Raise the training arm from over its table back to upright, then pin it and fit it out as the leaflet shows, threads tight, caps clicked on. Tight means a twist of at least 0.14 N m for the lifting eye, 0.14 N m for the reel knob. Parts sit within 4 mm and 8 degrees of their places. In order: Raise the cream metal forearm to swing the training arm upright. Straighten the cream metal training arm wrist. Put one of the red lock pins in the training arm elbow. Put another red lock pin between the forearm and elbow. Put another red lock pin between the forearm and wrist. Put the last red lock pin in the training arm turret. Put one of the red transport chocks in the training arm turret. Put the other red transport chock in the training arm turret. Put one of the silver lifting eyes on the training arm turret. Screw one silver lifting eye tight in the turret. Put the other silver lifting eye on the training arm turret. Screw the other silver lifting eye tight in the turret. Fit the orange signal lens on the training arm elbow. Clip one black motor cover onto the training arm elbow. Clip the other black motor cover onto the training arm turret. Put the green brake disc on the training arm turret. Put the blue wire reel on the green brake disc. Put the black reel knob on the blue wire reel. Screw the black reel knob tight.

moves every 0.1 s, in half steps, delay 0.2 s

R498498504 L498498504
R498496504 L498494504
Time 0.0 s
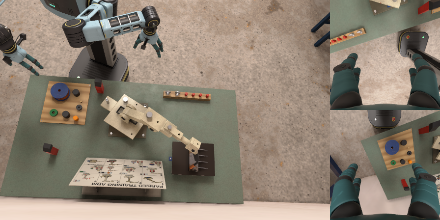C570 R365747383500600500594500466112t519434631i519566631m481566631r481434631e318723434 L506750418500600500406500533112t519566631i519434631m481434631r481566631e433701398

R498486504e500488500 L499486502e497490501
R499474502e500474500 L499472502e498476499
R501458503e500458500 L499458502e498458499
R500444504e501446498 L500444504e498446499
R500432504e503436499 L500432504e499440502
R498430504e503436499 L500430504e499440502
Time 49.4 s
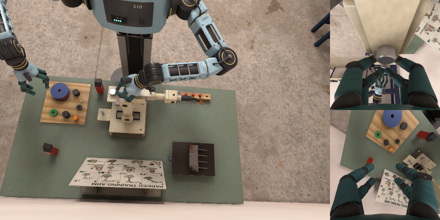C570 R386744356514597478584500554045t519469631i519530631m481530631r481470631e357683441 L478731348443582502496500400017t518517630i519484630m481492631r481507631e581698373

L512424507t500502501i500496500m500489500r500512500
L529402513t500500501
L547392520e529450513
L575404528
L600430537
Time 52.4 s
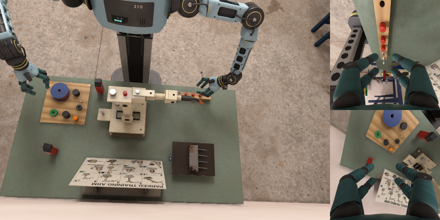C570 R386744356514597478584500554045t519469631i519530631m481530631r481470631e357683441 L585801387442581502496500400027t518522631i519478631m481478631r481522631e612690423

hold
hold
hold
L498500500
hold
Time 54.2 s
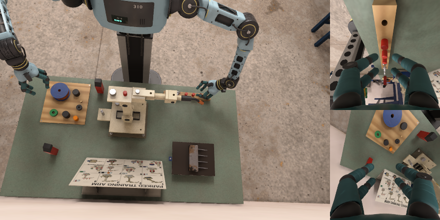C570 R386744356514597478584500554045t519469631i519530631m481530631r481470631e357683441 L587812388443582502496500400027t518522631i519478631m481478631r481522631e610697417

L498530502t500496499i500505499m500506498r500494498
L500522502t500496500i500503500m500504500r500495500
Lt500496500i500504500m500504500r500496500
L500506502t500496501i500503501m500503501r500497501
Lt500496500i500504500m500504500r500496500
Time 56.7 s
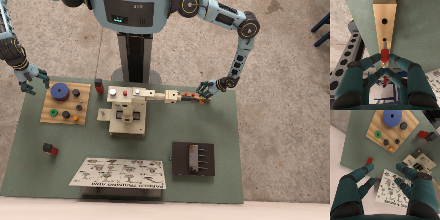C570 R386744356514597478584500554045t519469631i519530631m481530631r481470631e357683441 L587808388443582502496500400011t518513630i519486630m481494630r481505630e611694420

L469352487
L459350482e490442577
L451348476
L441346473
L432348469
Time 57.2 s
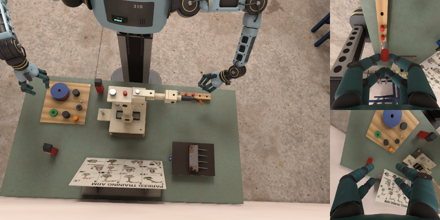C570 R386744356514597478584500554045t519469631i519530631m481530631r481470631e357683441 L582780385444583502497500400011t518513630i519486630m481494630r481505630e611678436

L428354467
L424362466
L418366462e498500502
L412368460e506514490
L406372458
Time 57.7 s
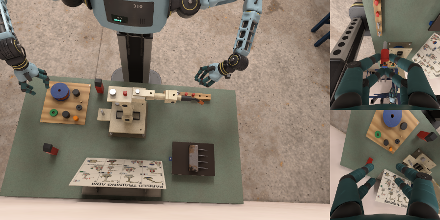C570 R386744356514597478584500554045t519469631i519530631m481530631r481470631e357683441 L569750379444583502497500400011t518513630i519486630m481494630r481505630e608671446

L404376457
L400380453
L394382451
L387386447
L381394446
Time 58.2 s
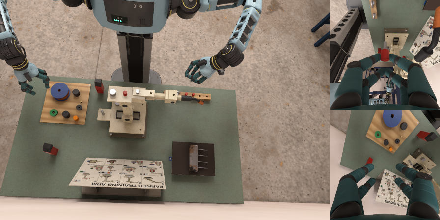C570 R386744356514597478584500554045t519469631i519530631m481530631r481470631e357683441 L551725370444583502496500400011t518513630i519486630m481494630r481505630e611674439

L379406444
L379420444
L377444444e440538337
L377470446
L390508451
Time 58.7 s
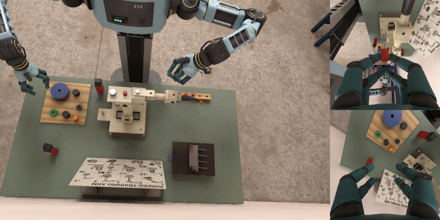C570 R386744356514597478584500554045t519469631i519530631m481530631r481470631e357683441 L529705358444583503496500400011t518513630i519486630m481494630r481505630e609686408

L408538460
L437556473
L463560486
L482548495
L494534500
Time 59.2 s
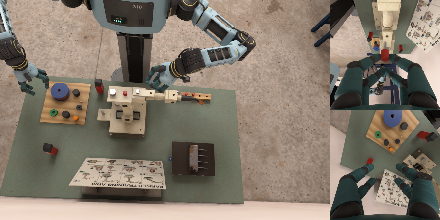C570 R386744356514597478584500554045t519469631i519530631m481530631r481470631e357683441 L508706348444583503496501400011t518513630i519486630m481494630r481505630e597691387

hold
hold
hold
hold
hold
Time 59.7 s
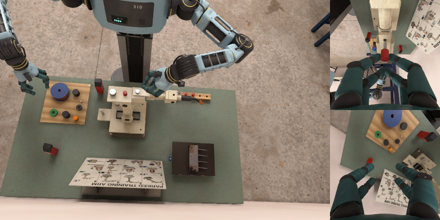C570 R386744356514597478584500554045t519469631i519530631m481530631r481470631e357683441 L506713347443582502496500400011t518513630i519486630m481494630r481505630e597693386

hold
hold
L504500504
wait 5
L500500502
L500502502
L500506502
L500510502502500500500
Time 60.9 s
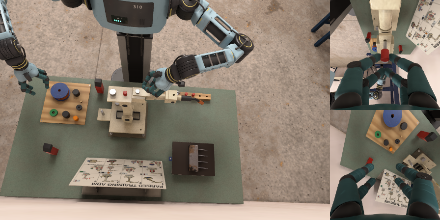C570 R386744356514597478584500554045t519469631i519530631m481530631r481470631e357683441 L506713347443582502496500400011t518513630i519486630m481494630r481505630e597694387

L500512502
L500510502
L500508502
hold
hold
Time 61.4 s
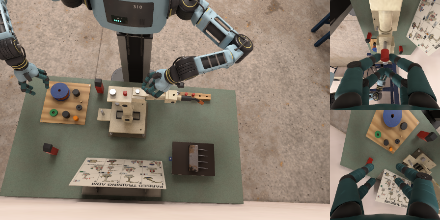C570 R386744356514597478584500554045t519469631i519530631m481530631r481470631e357683441 L506715347443582503496501400011t518513630i519486630m481494630r481505630e597694387

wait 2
L502502502
L502506502
L502514502
L502520504
L502524504
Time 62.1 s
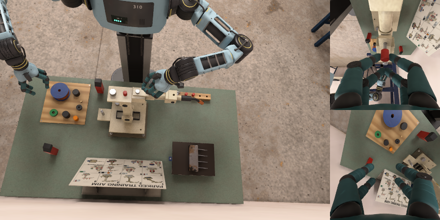C570 R386744356514597478584500554045t519469631i519530631m481530631r481470631e357683441 L506716347443582503496501400011t518513630i519486630m481494630r481505630e597694387

L502526504
L502522502
L500516502t500490496i500516493m500515492r500485492
Lt500497499i500506498m500505498r500495498
L500500502t500501500i500499500m500499500r500501500
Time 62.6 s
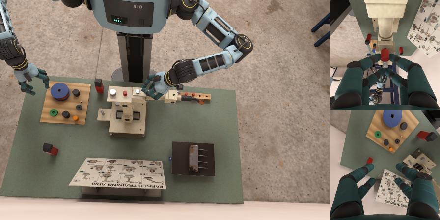C570 R386744356514597478584500554045t519469631i519530631m481530631r481470631e357683441 L506721347443582503496501400011t518513630i519486630m481494630r481505630e597696388

Lt500503500i500497500m500497500r500503500
L502496502t500501500i500499500m500500499r500500499
L502490502t500502500i500498500m500498500r500502500
L502476504t500507500i500493500m500488500r500513500
L504454506m500487500r500514500
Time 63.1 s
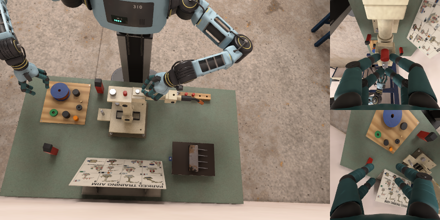C570 R386744356514597478584500554045t519469631i519530631m481530631r481470631e357683441 L506722347443582503496501400017t518516630i519483631m481492630r481507630e597696388

L508434510t500503500i500497500m500489500r500511500
L521418519r500506500
L535414530t500500501
L554436543
L571472557
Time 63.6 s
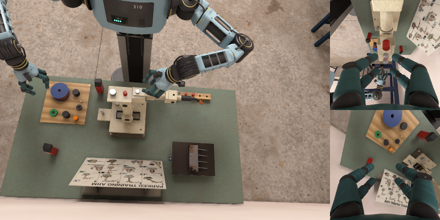C570 R386744356514597478584500554045t519469631i519530631m481530631r481470631e357683441 L507712348443582503496501400028t518522630i519478631m481479631r481521631e597693387

L587522568
L596564574
L596594574
L589610570
L585620566
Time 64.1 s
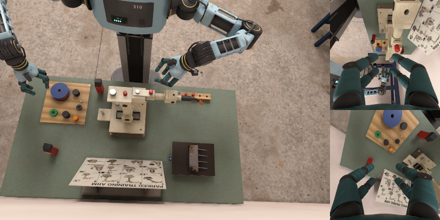C570 R386744356514597478584500554045t519469631i519530631m481530631r481470631e357683441 L520709359443582502497500400028t518522631i519478631m481478631r481522631e607688404

L583628564500500498500
L581628560e493446596
L579628558e489460573
L577630556
L577636556
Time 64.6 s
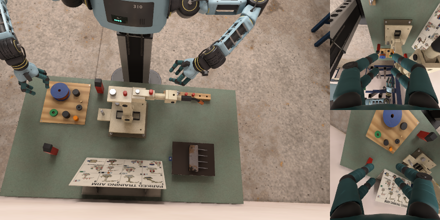C570 R386744356514597478584500554045t519469631i519530631m481530631r481470631e357683441 L537733371442582503496501400028t518522631i519478631m481478631r481522631e611676432

L577636552
L574634551
L574636547
L572640547
L570640543
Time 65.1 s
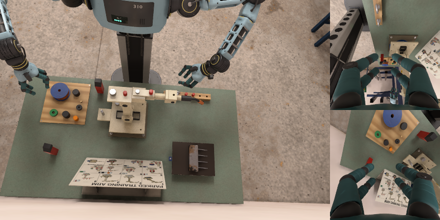C570 R386744356514597478584500554045t519469631i519530631m481530631r481470631e357683441 L552760381442581502497501400028t518522631i519478631m481478631r481522631e610673438

L568638539
L568636531498502498500
L567636523
L559624511
L550606502
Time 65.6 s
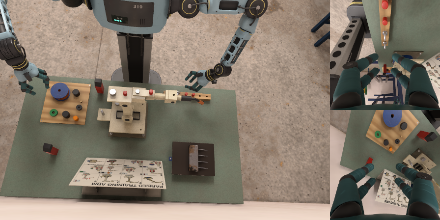C570 R386744356514597478584500554045t519469631i519530631m481530631r481470631e357683441 L566788389442581503496501400028t518522631i519478631m481478631r481522631e612681430

L536578492
L524552489
L514530491
hold
hold
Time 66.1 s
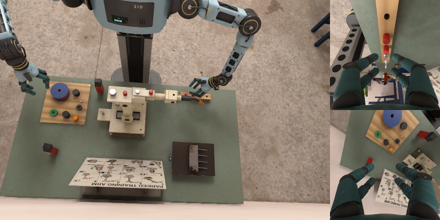C570 R386744356514597478584500554045t519469631i519530631m481530631r481470631e357683441 L575808389442581503496500400028t518522631i519478631m481478631r481522631e611694420

hold
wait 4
L498498502
hold
hold
hold
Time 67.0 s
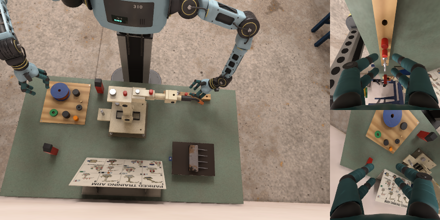C570 R386744356514597478584500554045t519469631i519530631m481530631r481470631e357683441 L576810388442582502496500400028t518522631i519478631m481478631r481522631e610696419

L500506502
L498512502
L498522502500498500500
L498532502
L498536502
L498536502t500497500i500503501m500503501r500497501
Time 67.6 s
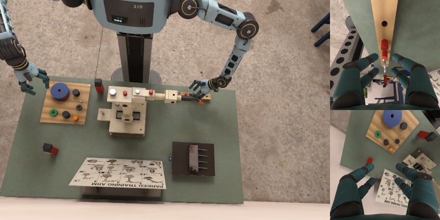C570 R386744356514597478584500554045t519469631i519530631m481530631r481470631e357683441 L576813388442582502496500400028t518522631i519478631m481478631r481522631e610698418

L500530502t500495499i500505499m500505499r500495499
L500522502t500495500i500504500m500504500r500496500
L500514502500500498500t500495500i500505500m500505500r500495500
L500506502t500496500
Lt500495500i500504500m500504500r500496500
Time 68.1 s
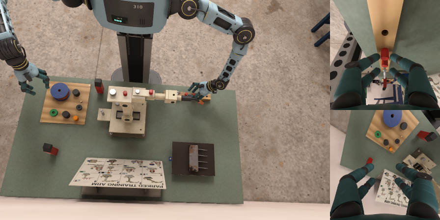C570 R386744356514597478584500554045t519469631i519530631m481530631r481470631e357683441 L576818388442582502497500400019t518517631i519482631m481482631r481518631e608702416

Lt501500500i500499500m500504500r500496500
Lt500501500m500504500r500496500
Lm500504501r500496501
Lm500504500r500496500
Lm500505500r500495500
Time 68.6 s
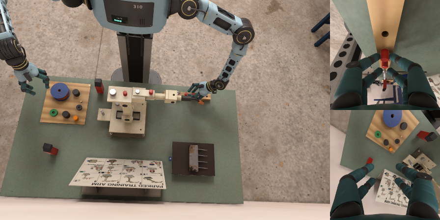C570 R386744356514597478584500554045t519469631i519530631m481530631r481470631e357683441 L576819388443582502497500400017t519516631i519483631m481488631r481512631e608703415

Lm500505500r500494500
Lm500505500
Lt500494498i500509498m500507497r500493497
Lt500495500i500505500m500503500r500497500
Lt500499500i500501500m500503499r500497499
Lt500494498i500509496m500511495r500489495
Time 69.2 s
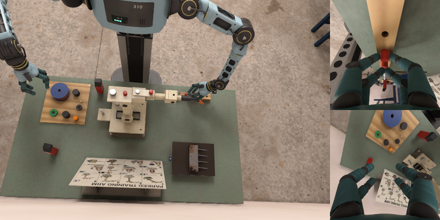C570 R386744356514597478584500554045t519469631i519530631m481530631r481470631e357683441 L576819388443582502497500400015t519515631i519484631m481493632r481507632e608703415

Lt500489494i500518491m500519489r500480489
Lt500486493i500522489m500523486r500477486
L500492502
L500482502i500521490r500477487
L500466502
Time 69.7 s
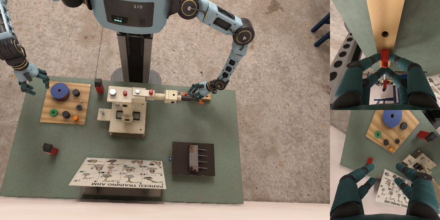C570 R386744356514597478584500554045t519469631i519530631m481530631r481470631e357683441 L576819388443582502497500400012t519513630i519485630m481495631r481505631e608703415

L500450500
L500428498
L500406494
L495386486
L491372478
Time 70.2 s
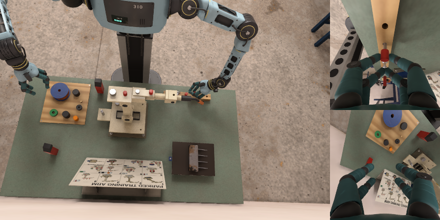C570 R386744356514597478584500554045t519469631i519530631m481530631r481470631e357683441 L576812388443582502497500400012t519513630i519485630m481495631r481505631e610697418

L481360469e505430562
L472350463e499438566
L464350460
L458352458
L452354456
